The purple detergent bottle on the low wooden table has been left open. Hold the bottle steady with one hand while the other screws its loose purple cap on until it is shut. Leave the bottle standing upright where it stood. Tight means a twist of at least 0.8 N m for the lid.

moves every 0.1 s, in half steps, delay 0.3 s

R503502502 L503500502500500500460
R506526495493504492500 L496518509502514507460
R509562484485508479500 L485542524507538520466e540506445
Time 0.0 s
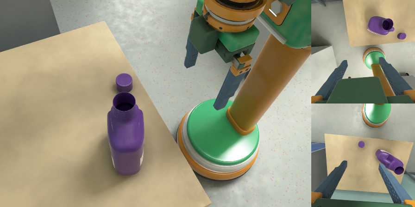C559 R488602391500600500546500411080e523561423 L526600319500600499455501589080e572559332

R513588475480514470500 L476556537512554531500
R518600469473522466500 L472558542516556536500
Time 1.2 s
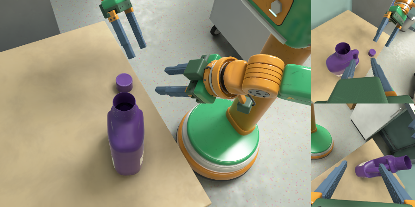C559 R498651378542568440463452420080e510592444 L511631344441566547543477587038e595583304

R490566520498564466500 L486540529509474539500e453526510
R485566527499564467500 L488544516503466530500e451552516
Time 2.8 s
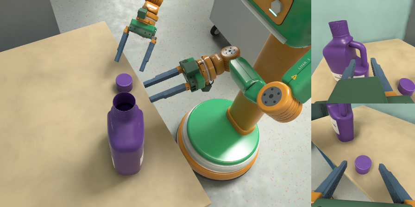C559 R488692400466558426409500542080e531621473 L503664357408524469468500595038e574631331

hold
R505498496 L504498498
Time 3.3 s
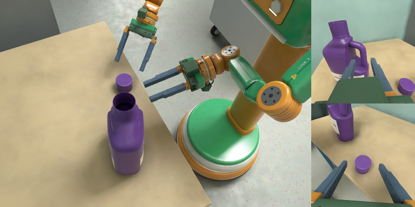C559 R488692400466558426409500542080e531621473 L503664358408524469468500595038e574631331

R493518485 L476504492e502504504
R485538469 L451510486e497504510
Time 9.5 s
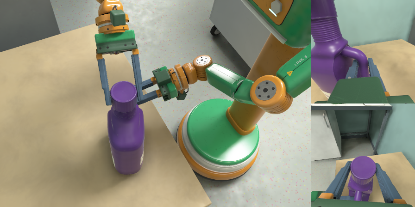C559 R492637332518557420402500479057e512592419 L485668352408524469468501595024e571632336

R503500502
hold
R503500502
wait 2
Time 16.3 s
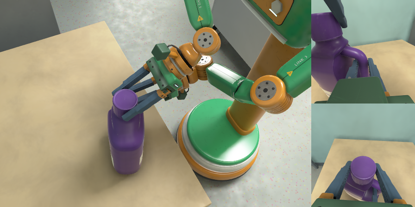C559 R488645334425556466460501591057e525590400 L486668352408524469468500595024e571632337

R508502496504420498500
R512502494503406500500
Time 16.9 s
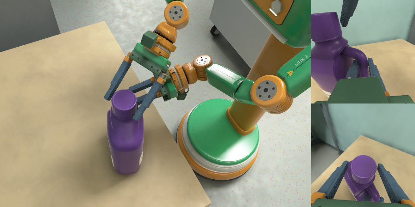C559 R489646332457557430415500552079e513586418 L485668352408525469469501595024e571632336

R513498502500448500460e505556469
R508504506501482498460e500534490
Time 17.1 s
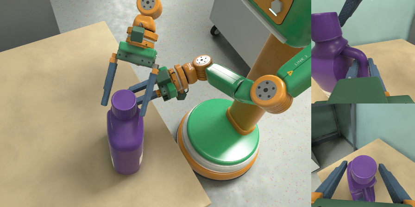C559 R490646332484557419402500519079e512585422 L485668352408525469468501595024e571632336

R502502504500510500460
R502500501500522500490
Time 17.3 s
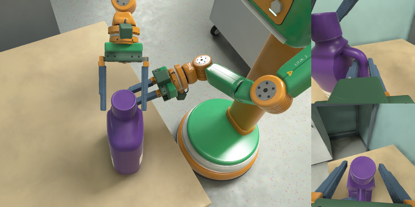C559 R491645332507557418400500491079e513588418 L485668352408525469468501595024e571632336

R502500501500526500490
R499500502500528500490
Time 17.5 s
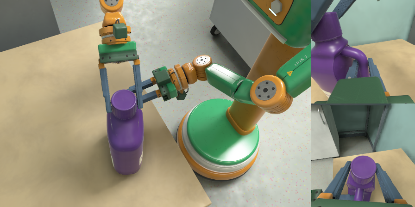C559 R491646332515557419402500482057e513592417 L485668352408525469468501595024e571632336

R499500502501526498500
R500500503500526500500
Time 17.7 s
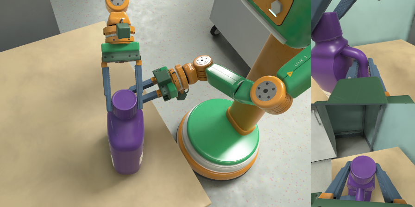C559 R491645332508557419401500490057e513590419 L486668352408524469468501595024e571632336

R500500503500526500500
R500500503500526500500
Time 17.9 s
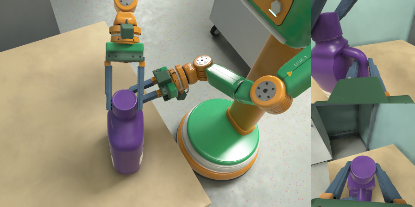C559 R491645332500557418400500500057e512587421 L486668352408523469468501595024e571632336

R500500503500524500500
R502500504500524500500
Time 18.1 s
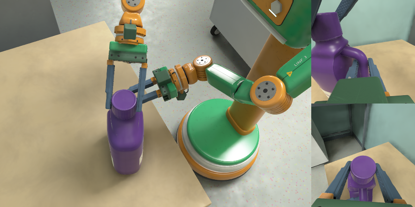C559 R490646332492557418400500510057e512586422 L486668352408524469468501595024e571632336

R502500504500526500500
R499500504501526498500
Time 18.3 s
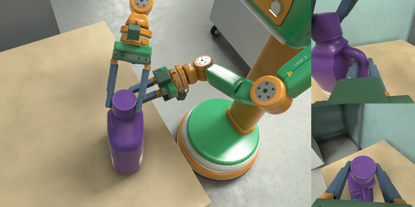C559 R490646332484557419402500520057e512585422 L486668352408523469468500595024e571632336

R499500504501526498500
R501500506500526500500
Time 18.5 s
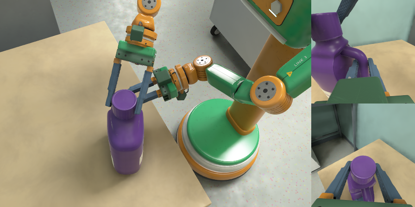C559 R490646332477557421404500528057e513584421 L486668352408523469468500595024e571632336

R502500504502526501500e506504482
R502500504502526501500
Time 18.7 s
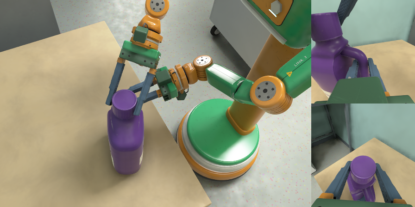C559 R490646332469557424407500537057e514583420 L486668352408523469468500595024e571632336

R501500506500524500500e502514487
R501500506501524498500
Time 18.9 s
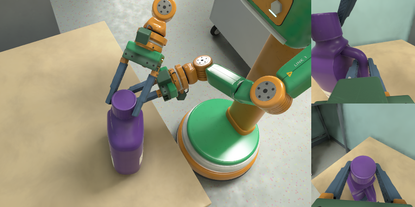C559 R489646333462557427411500546057e514582418 L486668352408523469468500595024e571632336

R501500506503526500500
R502500507502526501500
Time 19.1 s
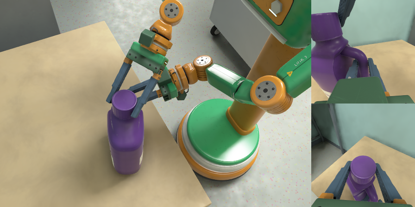C559 R489646333455557431416500555057e515583416 L486668352408523469468500595024e571632336

R502500507502526501500
R502500507503532500500
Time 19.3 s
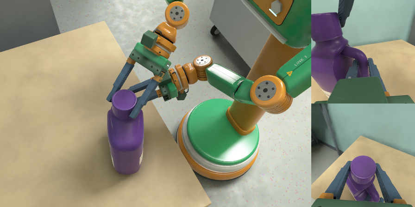C559 R489646333449557435422501562057e515584415 L486668352408524469468500595024e571632336

R500500507503538500500
R501500508503540500500
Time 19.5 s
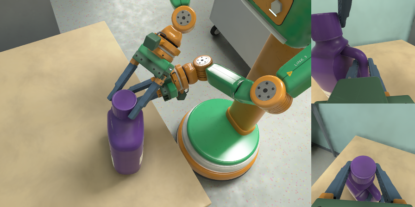C559 R488646333443557441428500569057e517585412 L486668352408523469468500595024e571632336

R502500507503538500500e530526460
R504500508503526500500
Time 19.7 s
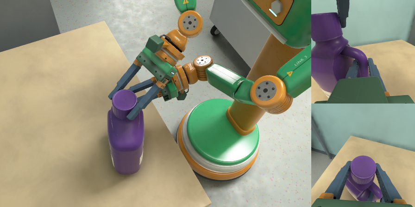C559 R488646333437557447436501577057e519586408 L486668352408523469468500595024e571632336

R505500506501516498500
Re506512492
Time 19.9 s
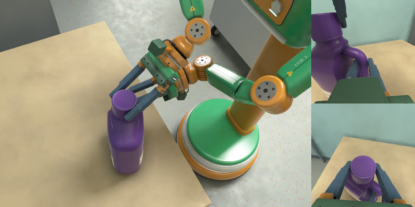C559 R488646334430557457448501585057e522587403 L486668352408524469468500595024e571632336

R504500505
hold
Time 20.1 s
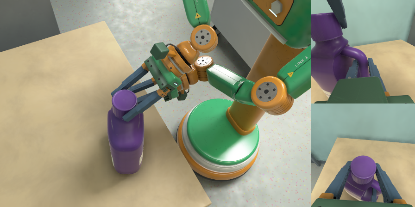C559 R488646334426557463456501590057e524589401 L486668352408524470469500595024e571632336

hold
R504500501503480500522
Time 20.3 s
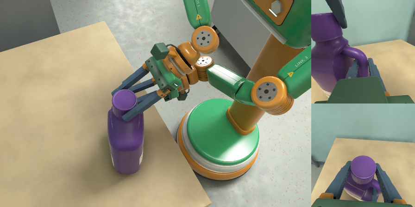C559 R488646334426557465458501591057e524590401 L486668353408524470469500595024e571632336

R507500498503454500500
R505500496502426501500
